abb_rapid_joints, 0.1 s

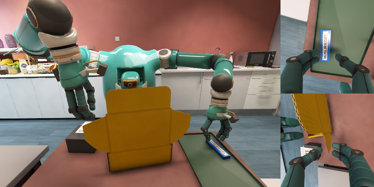R joints 106 51 -75 68 -67 100 -130, 537 -161 1057, -19 13 -97, 97 -12 -20, 24, tips 0 -21 145, 12 20 147, -12 20 147. L joints 72 72 -66 99 -97 77 -46, 491 316 858, 6 -1 -100, 1 -100 1, 41, tips 0 30 145, 12 -28 146, -12 -29 146. Torso joints 466. Base. Camera 889 -68 1212, -94 15 -31, 17 99 -3
T_ROB_R: MoveAbsJ [105.9,51.3,-75.1,67.9,-67.3,99.5,-130.3], vmax, fine, tool0;
T_ROB_R: g_MoveTo 23.8;
T_ROB_R: Set_thumb [0.0,-21.1,145.1];
T_ROB_R: Set_index [11.5,19.8,146.5];
T_ROB_R: Set_middle [-11.5,19.8,146.5];
T_ROB_L: MoveAbsJ [71.6,72.5,-65.9,99.0,-96.8,76.6,-46.1], vmax, fine, tool0;
T_ROB_L: g_MoveTo 40.9;
T_ROB_L: Set_thumb [0.0,29.7,145.2];
T_ROB_L: Set_index [11.5,-28.1,146.2];
T_ROB_L: Set_middle [-11.5,-28.6,146.4];
Set_torso [465.8];
Set_base [0.0,0.0,0.0];

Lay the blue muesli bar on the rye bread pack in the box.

T_ROB_R: g_MoveTo 23.7;
T_ROB_R: Set_thumb [0.0,-20.5,145.4];
T_ROB_R: Set_index [11.5,20.0,146.9];
T_ROB_R: Set_middle [-11.5,20.0,146.9];
T_ROB_L: MoveAbsJ [70.3,72.0,-66.4,97.5,-97.7,75.2,-47.3], vmax, fine, tool0;
T_ROB_L: Set_thumb [0.0,30.0,145.2];
T_ROB_L: Set_index [11.5,-27.9,146.4];
T_ROB_L: Set_middle [-11.5,-28.7,146.3];
Set_base [-0.1,-0.1,0.0];
